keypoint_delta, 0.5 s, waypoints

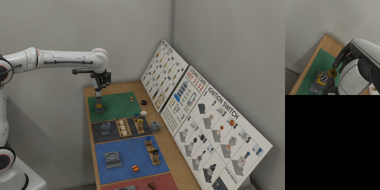R -243 711 1276, 1 100 3, -19 -3 98, 15, tips 24 41 155, 24 93 156, 9 62 105, -14 57 94, -30 56 85. Base. Camera 800, -1 49 87, 100 1 0

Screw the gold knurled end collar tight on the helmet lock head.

R503501503518500509464499482t501500500i501499500m500500500r500500500l500500500 B500500500
